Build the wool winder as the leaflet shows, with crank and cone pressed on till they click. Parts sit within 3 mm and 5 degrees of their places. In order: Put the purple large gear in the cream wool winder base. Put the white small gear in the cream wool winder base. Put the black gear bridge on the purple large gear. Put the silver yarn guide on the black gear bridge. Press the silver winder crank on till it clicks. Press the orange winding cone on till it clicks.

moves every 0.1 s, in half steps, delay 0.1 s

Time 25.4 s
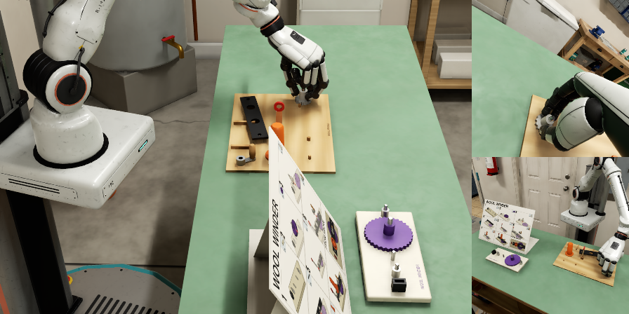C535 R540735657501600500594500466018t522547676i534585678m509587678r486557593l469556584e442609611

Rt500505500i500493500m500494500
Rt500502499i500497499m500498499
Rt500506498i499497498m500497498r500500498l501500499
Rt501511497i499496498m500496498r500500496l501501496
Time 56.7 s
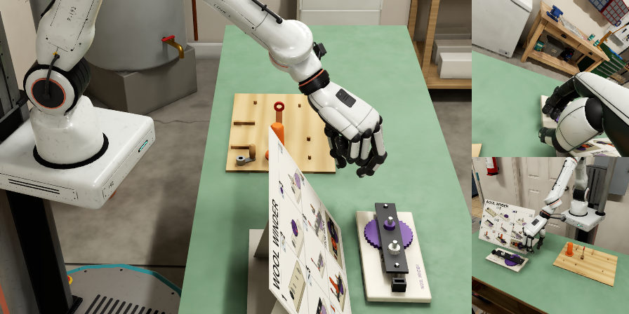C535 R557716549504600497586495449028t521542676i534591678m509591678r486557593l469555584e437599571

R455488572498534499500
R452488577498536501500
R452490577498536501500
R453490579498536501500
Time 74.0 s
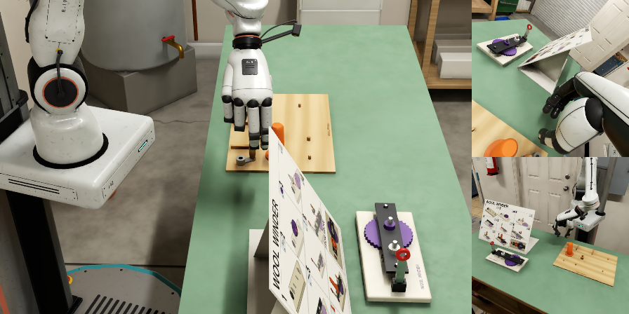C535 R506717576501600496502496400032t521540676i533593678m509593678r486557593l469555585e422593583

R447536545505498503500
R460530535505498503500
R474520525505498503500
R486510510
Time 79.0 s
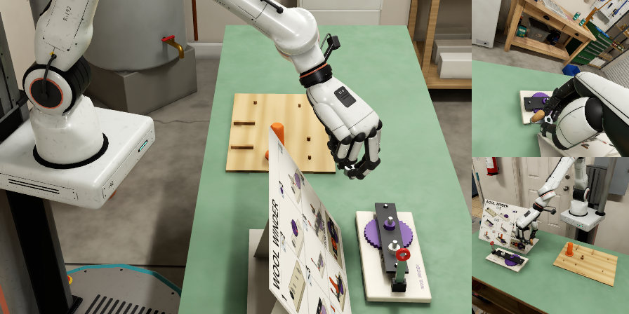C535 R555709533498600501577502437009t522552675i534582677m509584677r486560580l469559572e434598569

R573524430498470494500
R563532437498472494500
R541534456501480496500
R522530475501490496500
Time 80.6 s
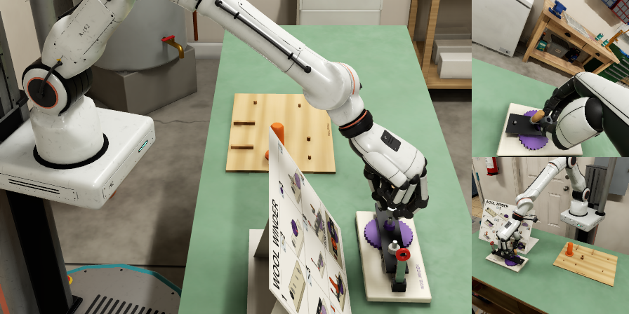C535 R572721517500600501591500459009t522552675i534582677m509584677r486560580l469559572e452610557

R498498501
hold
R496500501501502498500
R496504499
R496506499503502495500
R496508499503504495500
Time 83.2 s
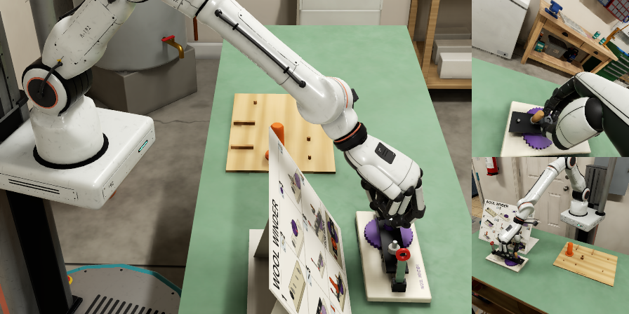C535 R572727517505600503590497456009t522552675i534582677m509583676r486560580l469559572e454611556

R498510501t503533486i497481493m499483493
R498514501i497481493
R498518501
R496522501
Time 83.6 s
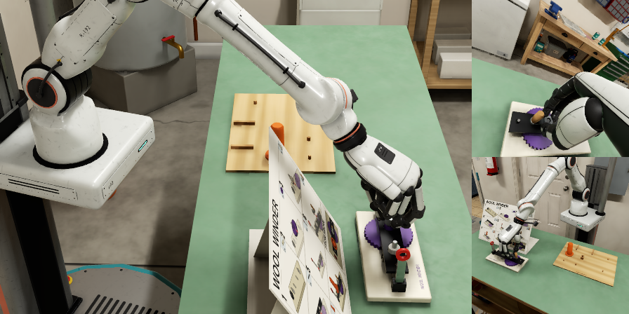C535 R572727517505600502590496456009t522552675i534581677m509583676r485561579l469559572e454612556

R496526501t503535485i496483493
R496530501t504534485
R496532501
R496536501
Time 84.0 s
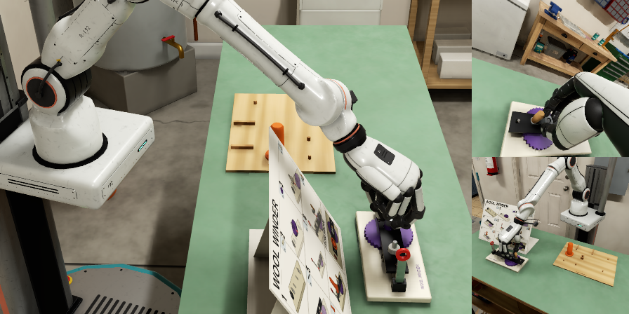C535 R573728517506600502590496456009t521551675i533580677m509582676r485561579l469559572e454612556

R500500500500500500500
hold
hold
hold
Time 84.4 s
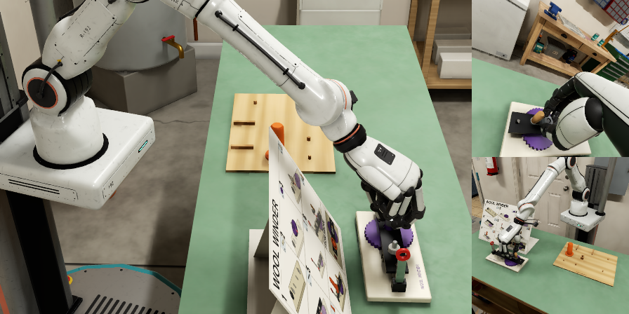C535 R573727516506600502590495456009t521551675i533580677m509582676r485561579l469559572e454612556

hold
hold
R498498501500500500500
hold
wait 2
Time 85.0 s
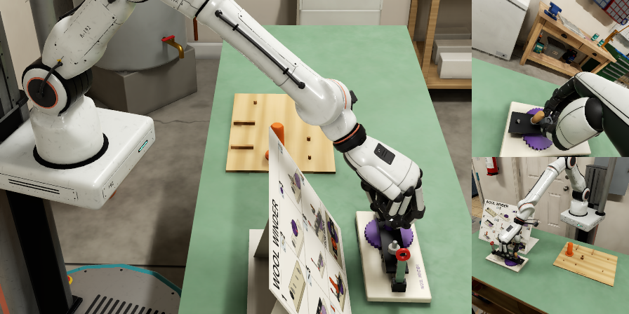C535 R573727517506600502590495456009t521551675i533580677m509582677r485561579l469559572e454612556

Rm499484492
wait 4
Rt502518494i498491497m500492496r501500500l499500500
Rt500499500i500499500m500499500
Ri500501500m500501500
Rt500499500i500502500m500502500
Rt500499500i500502500m500503500r499500500l501500500
Rt500498500i500502500m500503500
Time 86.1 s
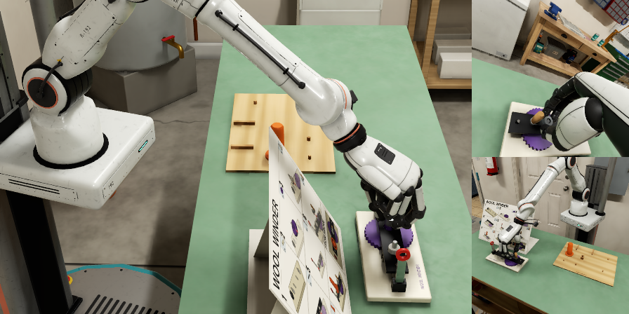C535 R573727517506600502590495456013t521548675i533582677m509583677r486561579l467559572e454612556

Rt500494500i500507500m500507500r499500504l501500502
Rt500494501i500508501m500506501r500498505l502496505
Rr500497510l502497509
Rl501499504
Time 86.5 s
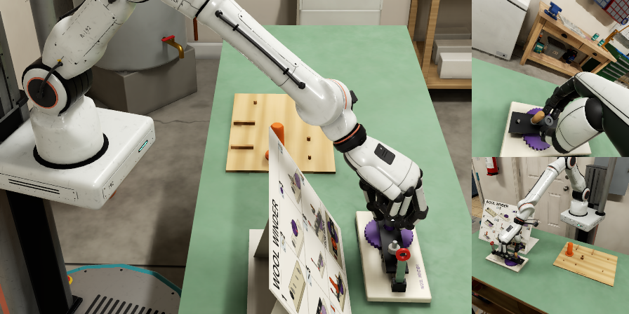C535 R573727517506600502590495456026t521543676i533589678m509590677r485560583l469558575e454612556

R498486499t500498500i500502500m500502500r500501505l500500502
R499468498r500500503l500500502
R498452501t501495500i500505500m500505500r500500503
R497446503t501490500i500510500m500510500l501500502
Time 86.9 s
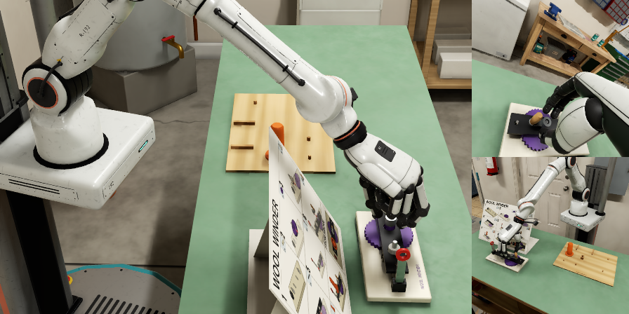C535 R573724516506600502590495456031t521540676i533593678m509593678r486558591l469556580e453611556

R490448509t500490500i500510500m500510500r500499501l501500502
R485456519r500499501l501500502
R470464538501502502500
R454468562501506504500l500499501
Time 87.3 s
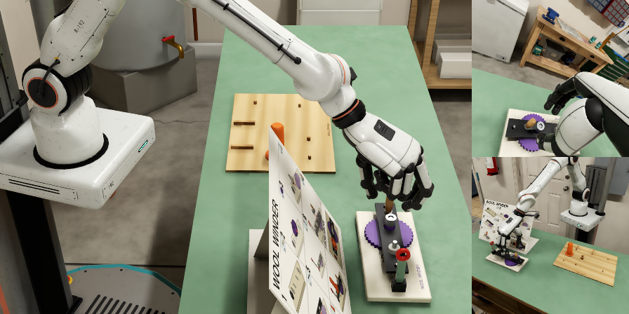C535 R571714518506600502590495456052t521530676i533603678m509603678r486557594l470556583e447606559

R440472579501508504500
R436480586499508502500
R432488587499508504500
R433496589500508506500
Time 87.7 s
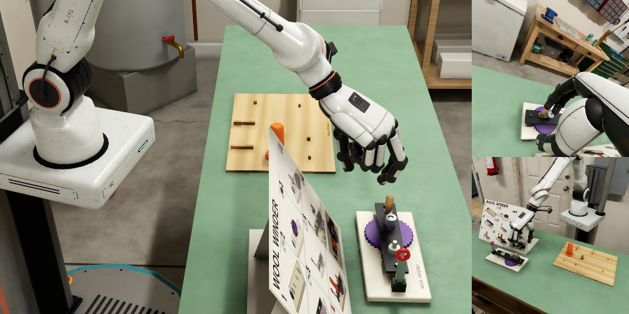C535 R560708534506600501587495451054t521529676i533604678m509604678r486557594l469555584e435598567

R431498590502508506500
R431500590501508504500
R431500590502508506500
R431502590502506506500
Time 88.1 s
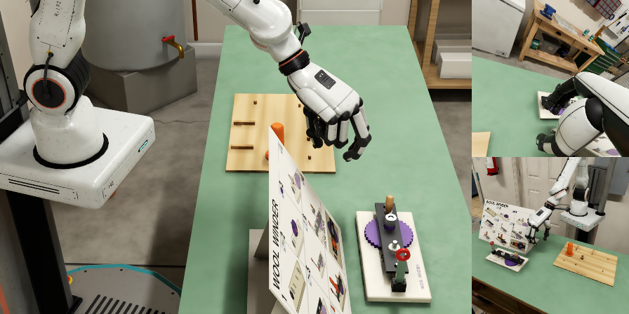C535 R545707553505600500584496445054t521529676i533604678m509604678r486557594l469555584e422593574

R431502590500506506500
R430502588500508506500
R432506587502508506500
R433510589502508506500
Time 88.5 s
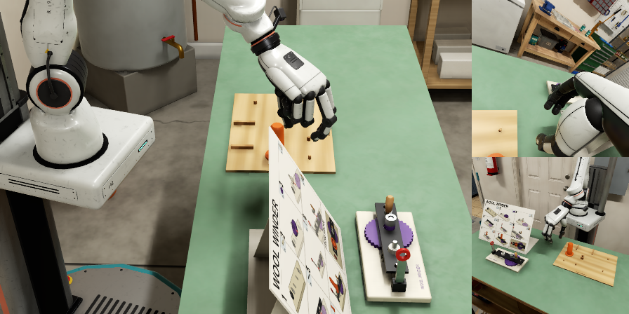C535 R531707573503600499580497440054t521529676i533604678m509604678r486557594l469555584e411591577

R443514574502506506500
R459518552502504506500
R475520528504502505500
R488518514
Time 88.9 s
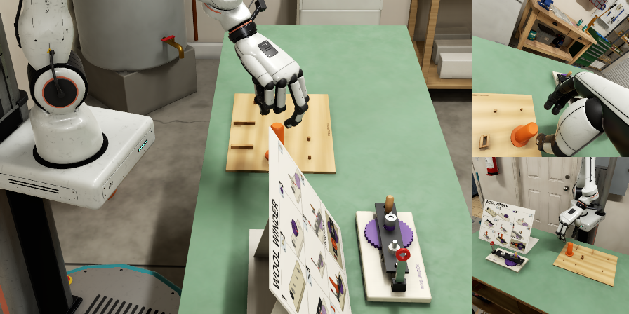C535 R519710589502600499577498436054t521529676i533604678m509604678r486557594l469555584e407590578

R493512506
R496506501
hold
hold
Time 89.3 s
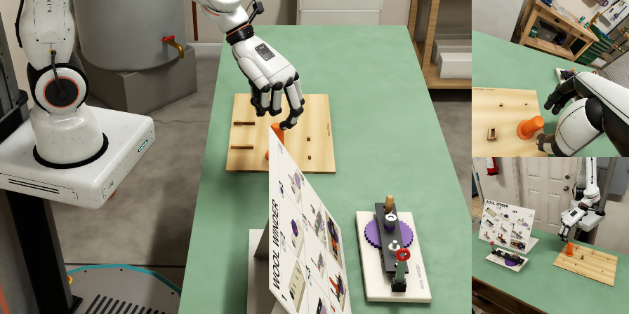C535 R517713591500600500577500436054t521529676i533604678m509604678r486557594l469555584e408591579

hold
hold
hold
R499498498
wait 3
R501510502
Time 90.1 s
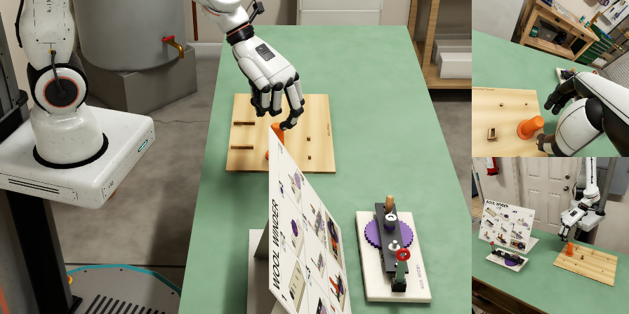C535 R517713591500600500577500436054t521529676i533604678m509604678r486557594l469555584e408591579

R504520505
R505532509499500498500
R504538507
R501542502499502498500
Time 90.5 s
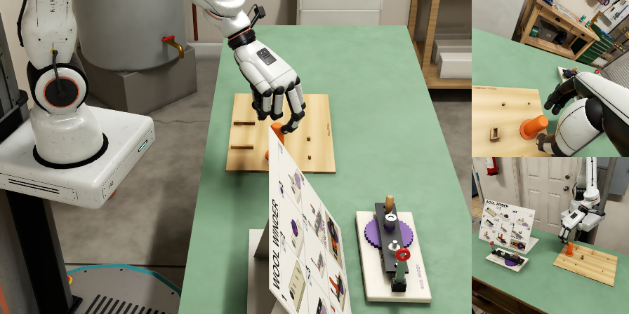C535 R518717592500600500577500436054t521529676i533604678m509604678r486557594l469555584e412591580

R499542498t500502500i500497500m500498500
R498538499499500498500t500505500i500494500m500496500
R498530499m500496500
R498522499t500504500i500495500m500496500
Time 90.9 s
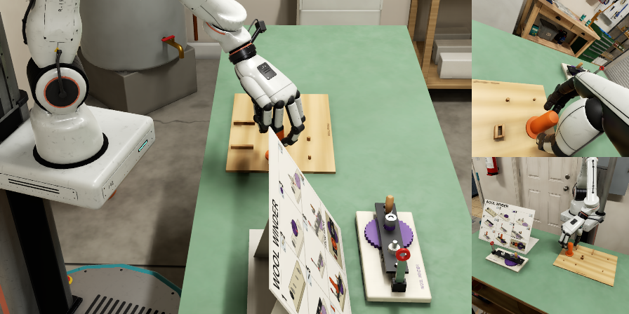C535 R519726593501600500577499436049t521531676i533601678m509602678r486557594l469555584e418593583

R499516498t500503500m500496500
Rm500499500
R498500499t501513497i499493498m500494498r500501497l501501498
Rt500501500i500499500m500499500r500501500l501500500
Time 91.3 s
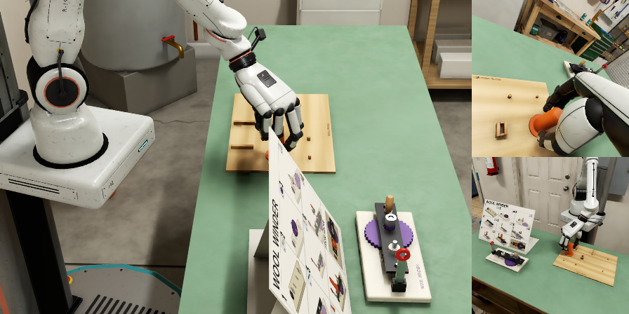C535 R519730593501600499577499436040t521535676i533596678m509597678r486557594l469555584e421593584

Rt501508499i500495499m500496499r500500498l501500499
R499498498t502518495i499490497m500491497r500500496l500501497
Rt502525492i498486496m500487496l501501496
Rt501518495i499488497m500492498r500500496l501501496
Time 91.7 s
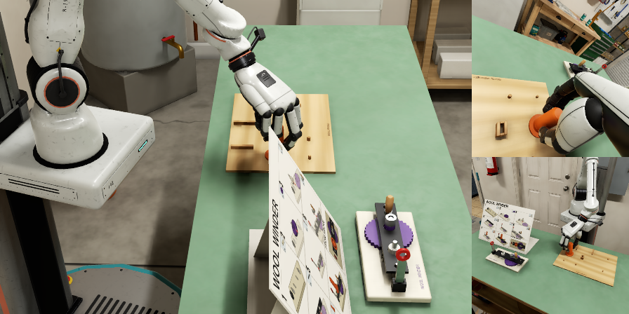C535 R519730593501600499577499436027t522544675i533592677m509592676r486557591l470556582e421593584

Rt501520494i498487497m500491497r500500496l501501497
Rt502523493i498485496m499489496r500501496l500501497
Rt502524492i498485496m499488496r500501496l500501497
Rt503526492i498485496r500501496l500501497
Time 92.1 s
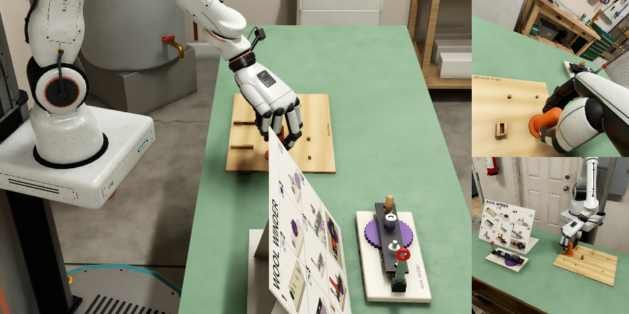C535 R519730593501600499577499436026t521544675i533591678m509591676r486558586l470557577e421593584

Ri498484495m500488496r500501496l500501497
R498492499t503528491l500501497
R498480499r499502498
R501472496t503529490i497483495m500487495
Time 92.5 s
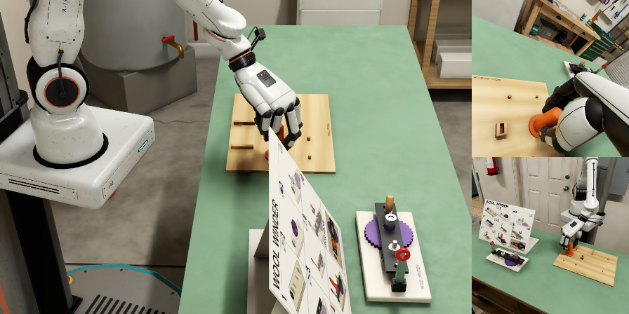C535 R519730593501600499577499436025t522544675i534590678m509591677r486559581l469559573e421593584

R503470491t503530490r499502499
R512468478t503530489m499486494
R521464460t504531489i497482494r500501499
R531460443t504532488m499485494
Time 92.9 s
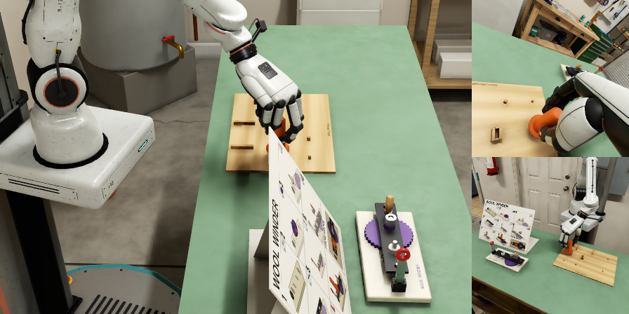C535 R520723591501600499577498436025t521544675i534590678m509591677r485561580l469559572e417592582

R539456428t504534487i497480493
R543458420m500485494
R546458417
R546460415
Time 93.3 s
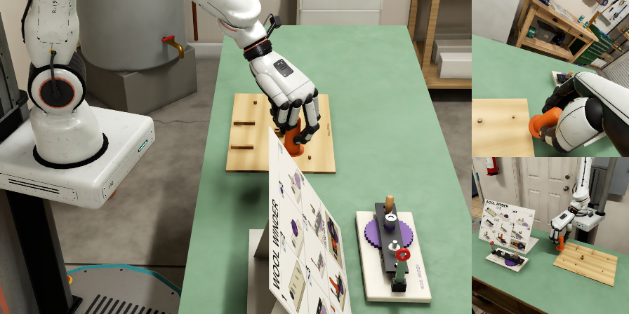C535 R528715576501600500577499436025t522544675i534590678m508590677r486561579l469559572e416592579

R547462415
R547466415
R549468412
R547474413
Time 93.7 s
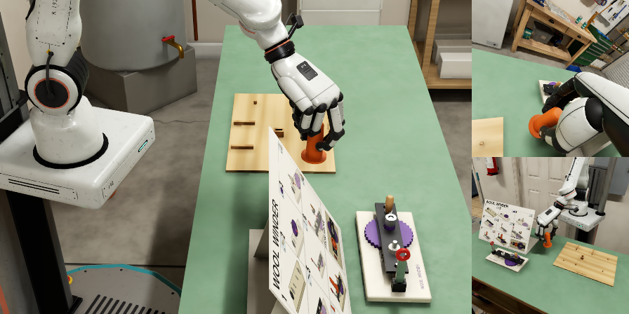C535 R539707557500600500577500436025t522544675i534590678m509590677r486561579l469559572e420592576

R548478410
R548484410
R550488410
R550494410
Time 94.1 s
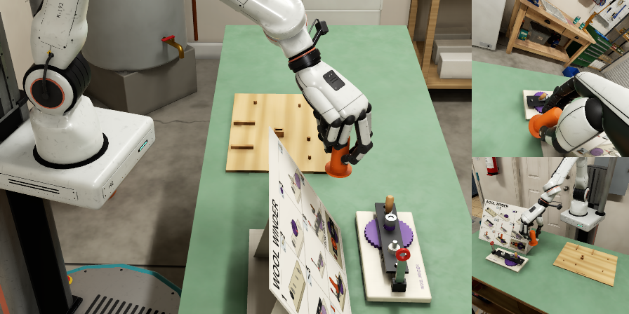C535 R550702538500600500577500436025t522544675i534590678m509590677r486561579l469559572e428595571

R550498410
R548504410
R549510412
R546518415
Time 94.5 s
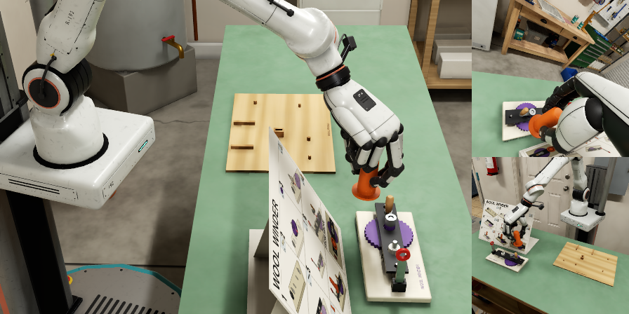C535 R561702518499600500577501436025t522544675i534590678m509590677r486561579l469559572e440601563

R541528423
R532532440497500497500
R521532465
R509526483
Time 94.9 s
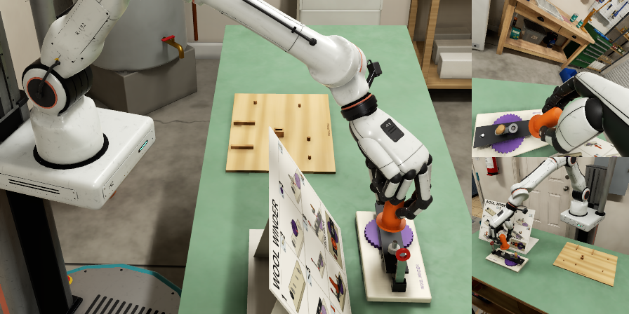C535 R570708502499600500577501436025t522544675i534590678m509590677r486561579l469559572e451609555

R502522493
R499516498
Rt505534488i496480493
hold
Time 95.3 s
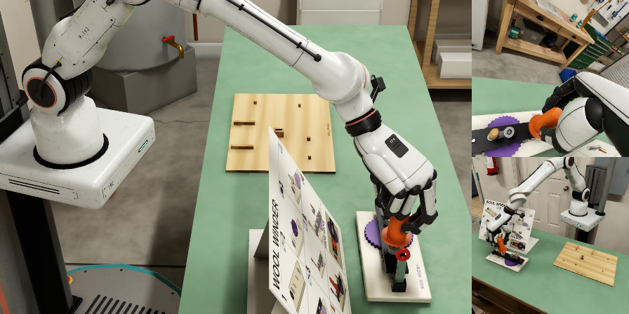C535 R572713499500600499577499436025t522544675i534590678m509590677r486561579l469559572e453612554

hold
hold
hold
R499498502
hold
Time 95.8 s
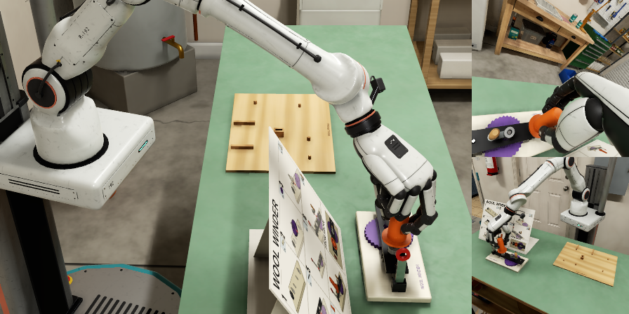C535 R572713499501600499577499436025t522544676i534590678m509590677r486561579l469559572e453612554

hold
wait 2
R496502499502500499500
R496504499
R495504497
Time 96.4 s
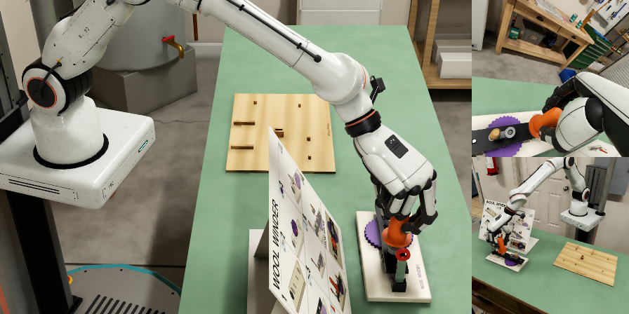C535 R572713499501600499577499436025t522544676i534590678m509590677r486561579l469559572e453612554

R497504497
R498506499
R498508501
R496508501
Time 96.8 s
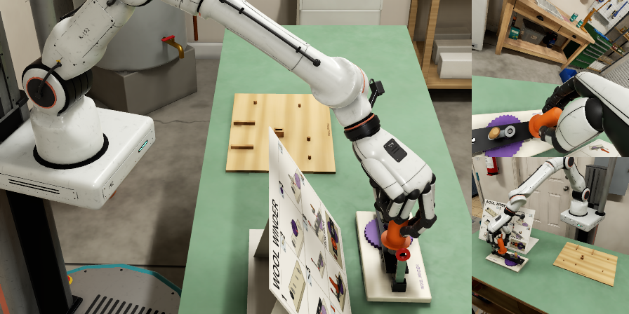C535 R572715499501600500577499436025t522544676i534590678m509590677r486561579l469559572e454612553

R498508501
R498508501
R498508501
R498506501
